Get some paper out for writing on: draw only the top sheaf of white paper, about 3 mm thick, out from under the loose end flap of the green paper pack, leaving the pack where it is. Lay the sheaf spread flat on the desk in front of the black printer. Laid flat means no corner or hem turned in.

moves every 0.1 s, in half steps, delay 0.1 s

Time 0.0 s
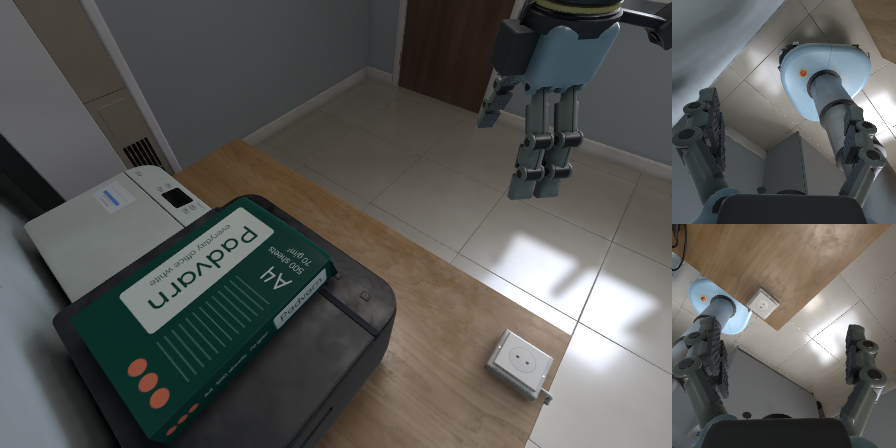C550 R549563323501600500493500600104e621479343 L585636144499600500493500600104e662601149

hold
R500502500 L500502500
R500512500e500512500 L500512500e500512500
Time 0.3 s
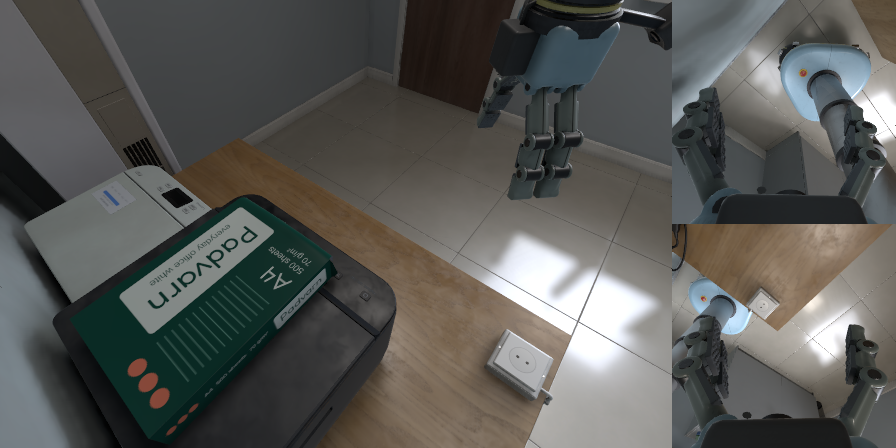C550 R549563323501600500493500600104e621479343 L585636144499600500493500600104e662601149

R500524500e500526500 L500524500e500526500
R502534500e502538500 L502534500e500538500
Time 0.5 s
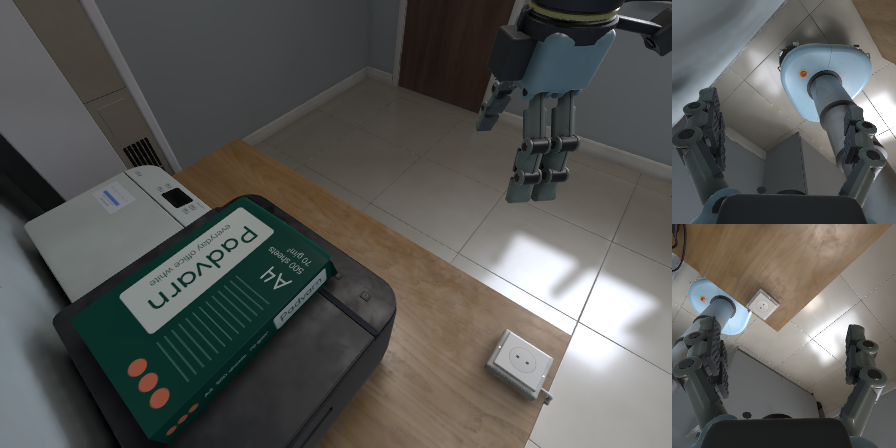C550 R549566323501600500493500600104e621481343 L585639144499600500493500600104e662603149

R500542500e500544502 L502542500e502540500
R500552498e498548501 L502552500e504542501
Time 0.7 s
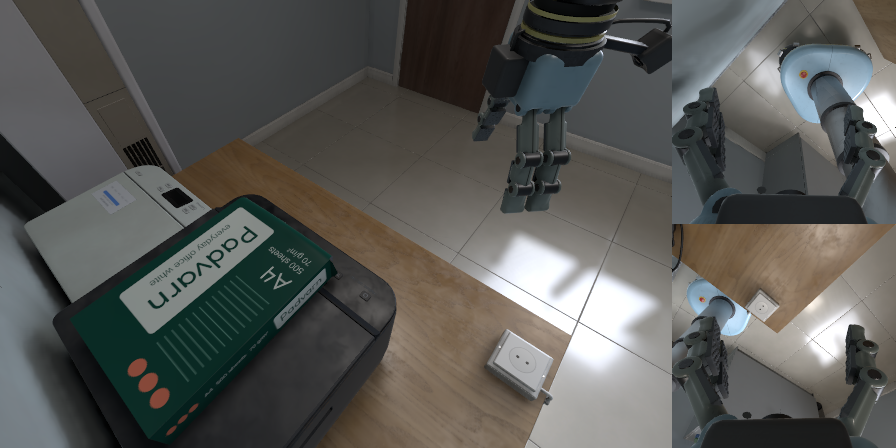C550 R549571323501600500493500600104e621486343 L585643144499600500493500600104e663608149

R500550498e498548501 L500552500e502542500
R500544500e500546502 L500544500e500542500
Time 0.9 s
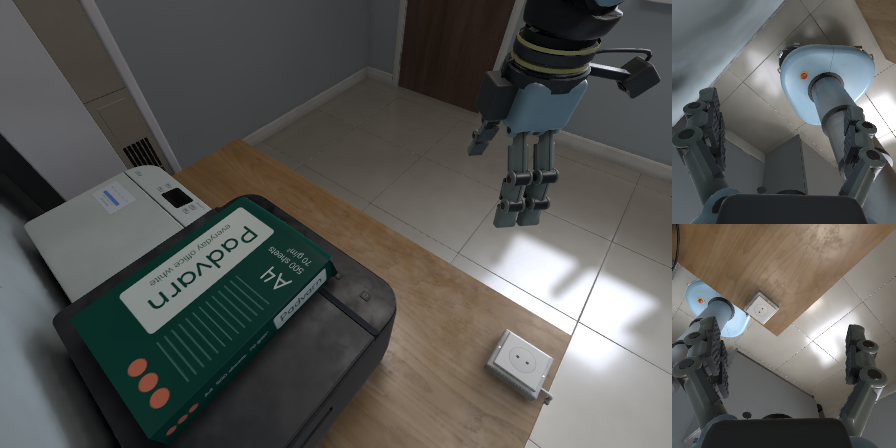C550 R549577323501600500493500600104e620492344 L585649144499600500493500600104e663613149

R500540500e501544502 L500538500e500542500
R502540500e501544502 L500540500e500542500
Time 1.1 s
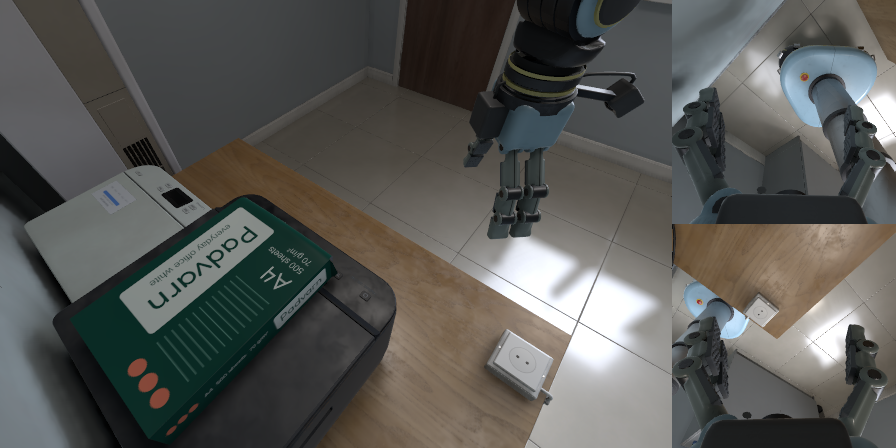C550 R549580323501600500493500600104e620494344 L585653144499600500493500600104e663615149

R502542500e500544502 L500542500e500540498
R500538500e500542502 L500538498e499540498
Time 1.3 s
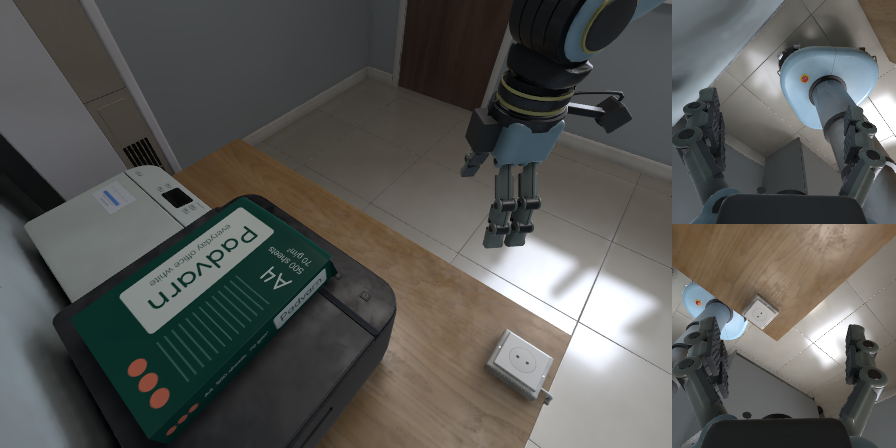C550 R549586323501600500493500600104e621501344 L585659144499600500493500600104e663621149

R500538498e500542502 L500538498e498540500
R500540498e500544502 L500540500e500540500
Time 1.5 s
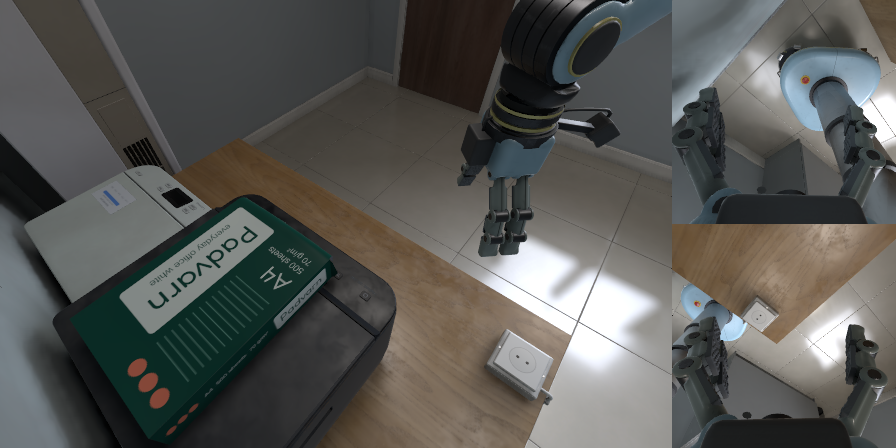C550 R549590323501600500493500600104e621506344 L585663144499600500493500600104e663626149

R500540500e500544502 L500540500e500540500
R500538500e501544502 L500538500e500540500
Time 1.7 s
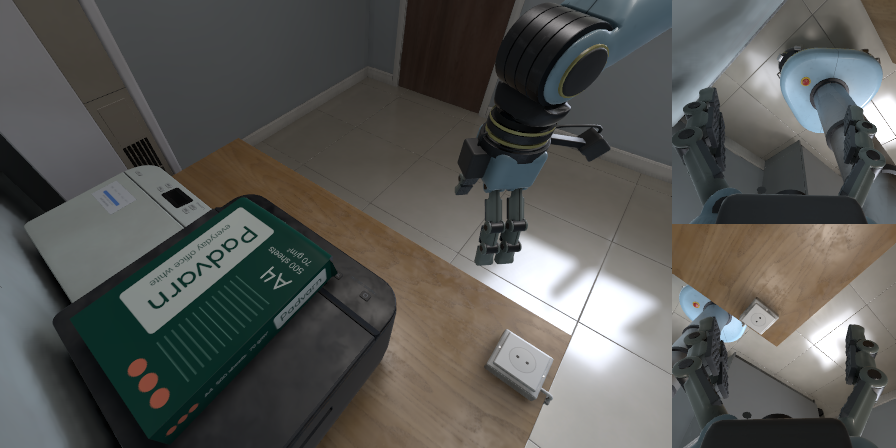C550 R549595323501600500493500600104e621511345 L585667144499600500493500600104e663630149

R500538500e501546502 L500538500e500540500
R502540500e501548504 L502540500e500540500
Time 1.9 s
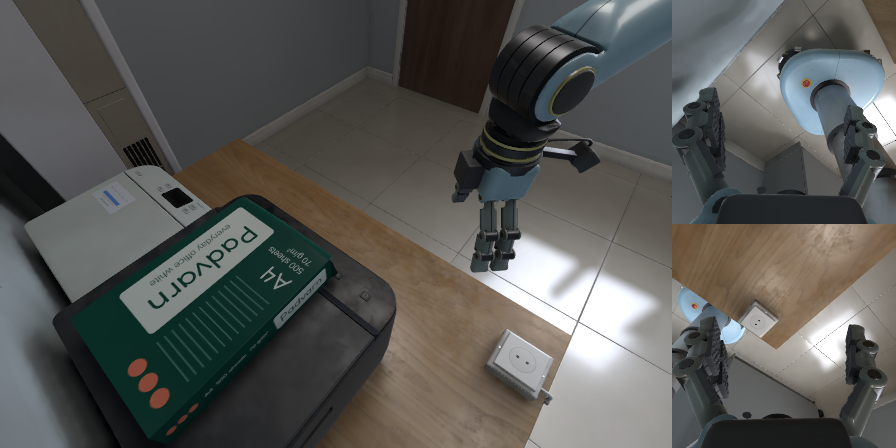C550 R549598323501600500493500600104e621513345 L585670144499600500493500600104e663632149

R502538500e501548504 L500540500e500540500
R500536500e501546502 L500538500e498540500
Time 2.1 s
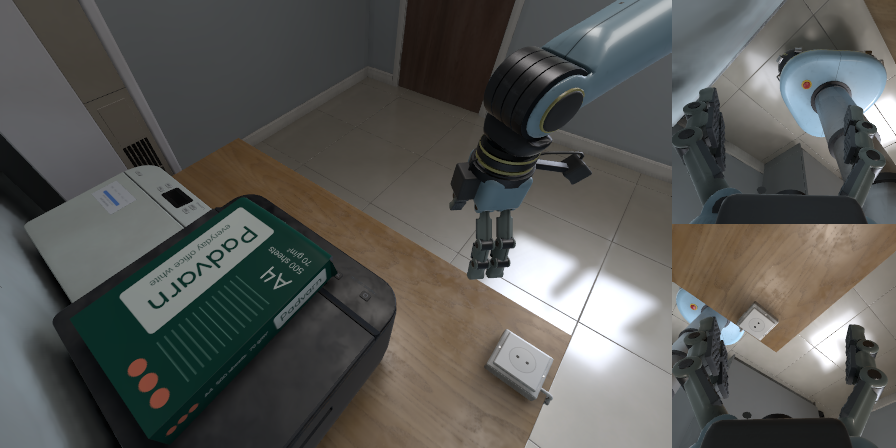C550 R549603323501600500493500600104e621519345 L585675144499600500493500600104e663637149

R500530500e503544503 L500530500e496542499
R500520500e503536503 L500520500e496534501
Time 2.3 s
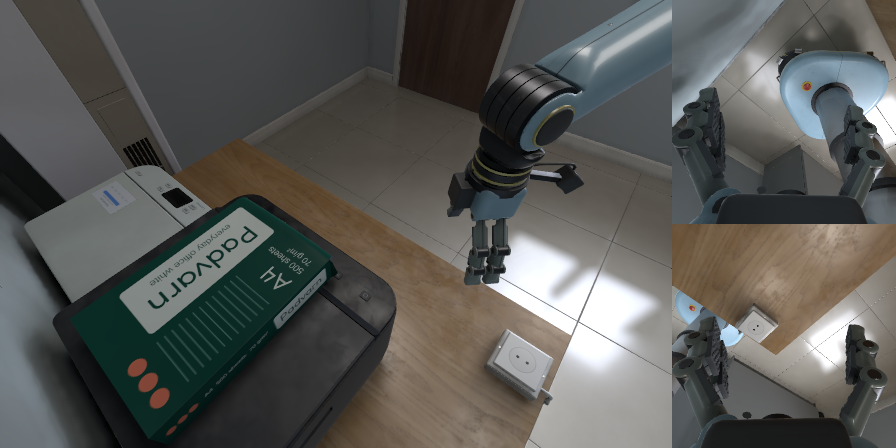C550 R549607323501600500493500600104e621526346 L585680144499600500493500600104e663643149

Le498516500
R502502499
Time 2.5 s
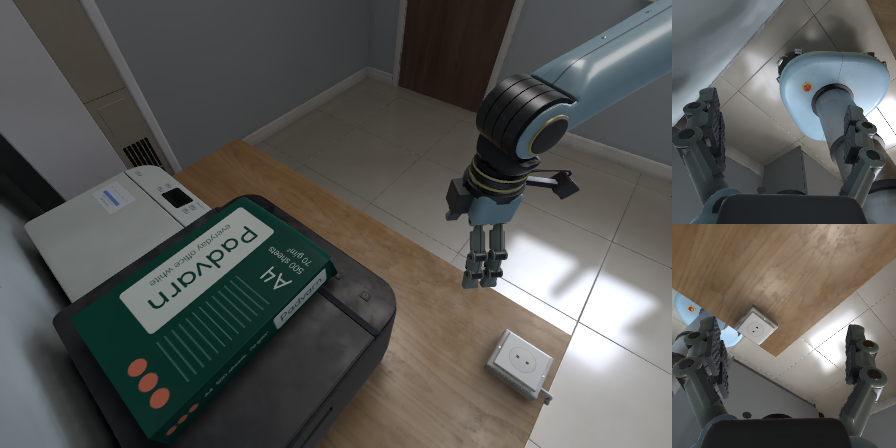C550 R549608323501600500493500600104e622529346 L585681144499600500493500600104e662646149

hold
hold
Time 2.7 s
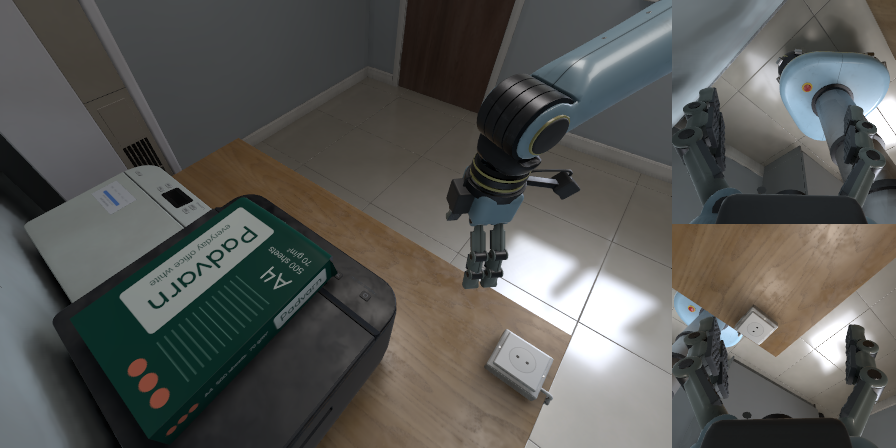C550 R549608323501600500493500600104e622529346 L585680144499600500493500600104e662646149

hold
R500498500496504501496
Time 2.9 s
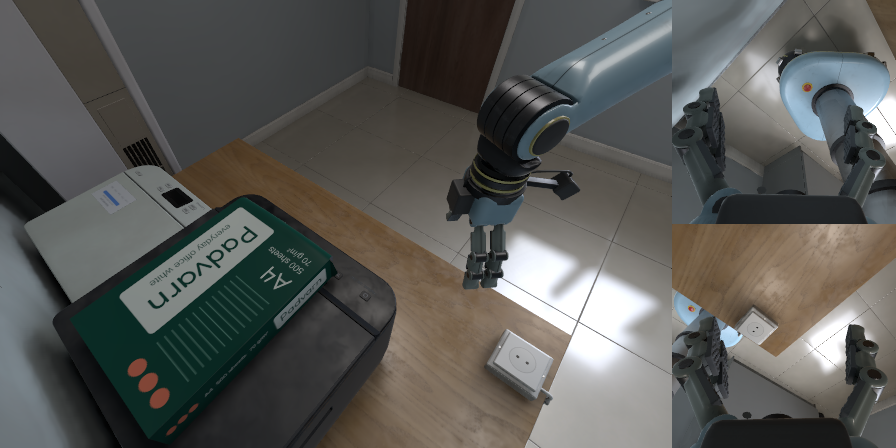C550 R549608323501600500493500600104e622529346 L585681144499600500493500600104e662645149

R500496502491508504487
R493494504484514507500
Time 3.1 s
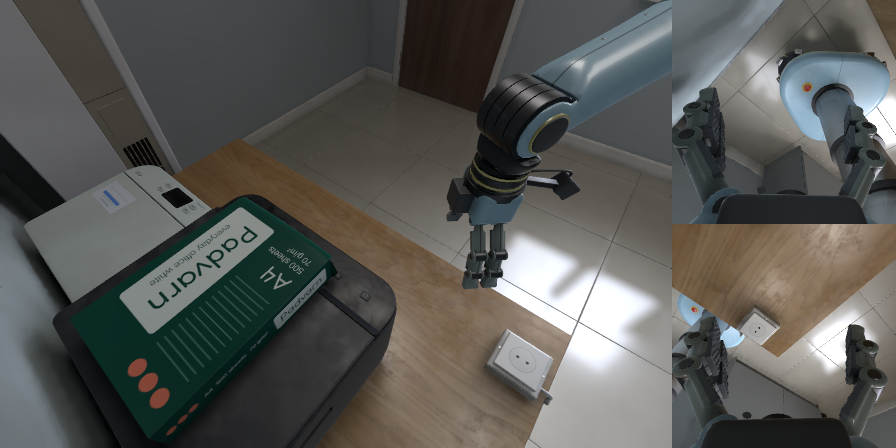C550 R549608323499600497496503600098e624533348 L585681144499600500493500600104e662645149

R486492507479518509486
R477490509477518511500
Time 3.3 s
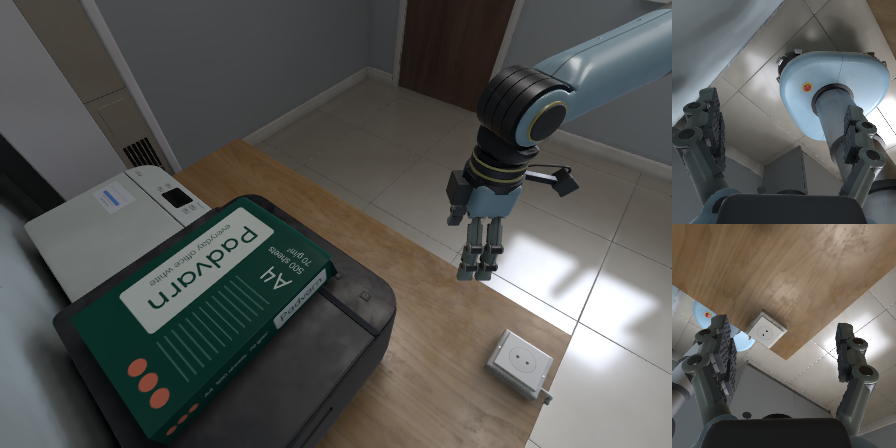C550 R547607324495599489502511599085e627541351 L585681144499600500493500600104e662645149

R471488512477518511492
R466486513479518511500
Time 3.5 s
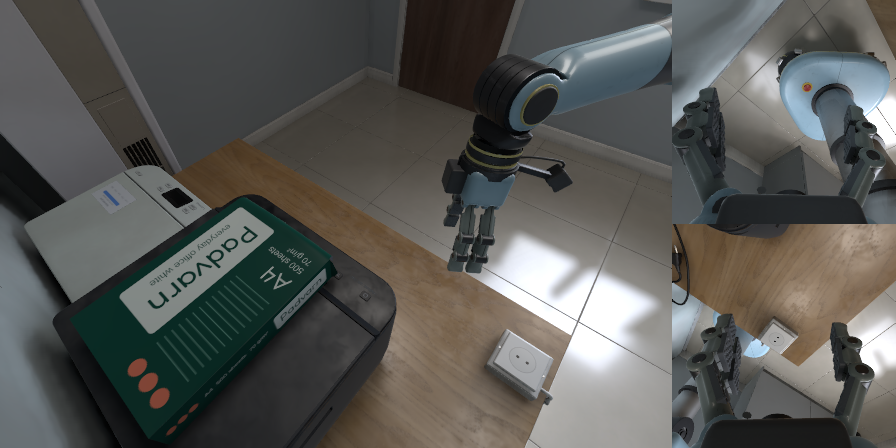C550 R544605325490598480509520598078e628548353 L585681144499600500493500600104e662645149

R463486516478520513493e503562507
R459488519478520513500e491618504
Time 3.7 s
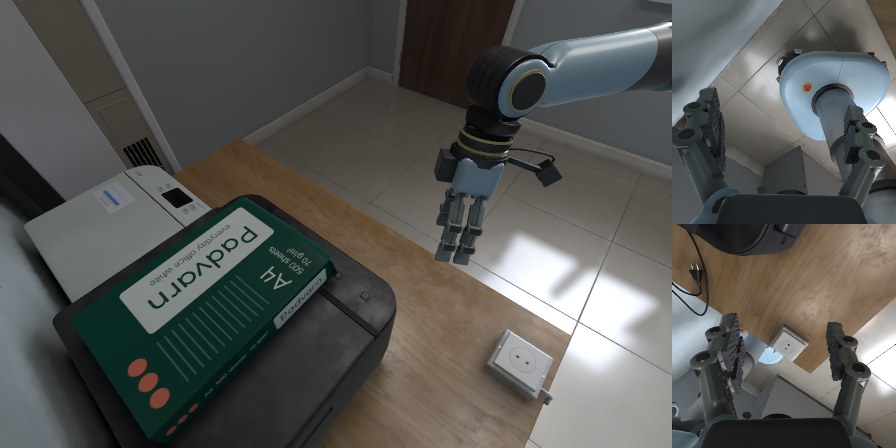C550 R540604327484595473515529595072e628554353 L585681144499600500493500600104e662645149

R457490518478518513493e479614493
R453490516476516513500
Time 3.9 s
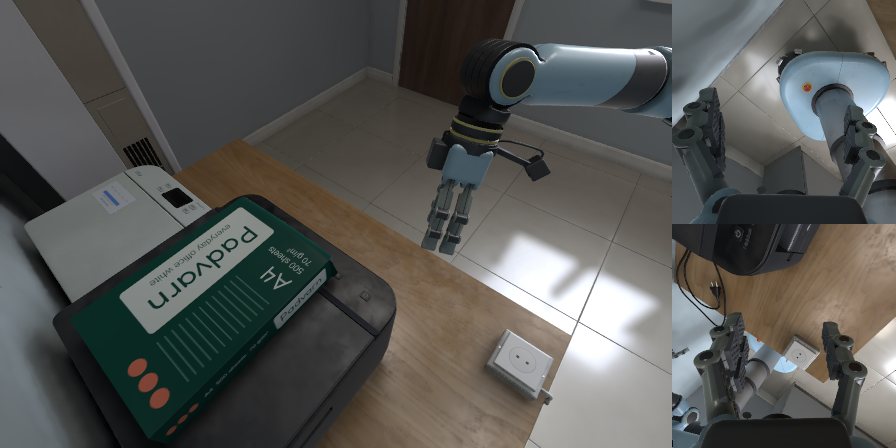C550 R535602329478592467519538591065e626567353 L585681144499600500493500600104e662645149

R453490516477516511495
R454488520477516511500
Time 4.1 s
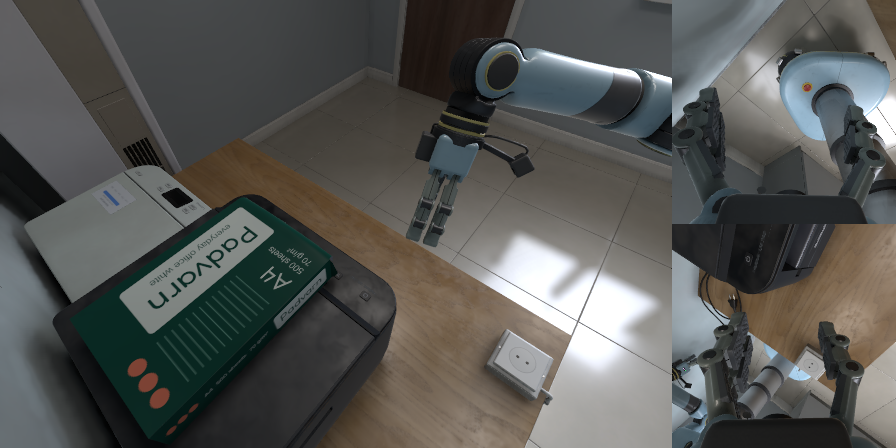C550 R530601331472587460523547585061e622574351 L585681144499600500493500600104e662646149

R452492520475516511500
R450494519475516511500
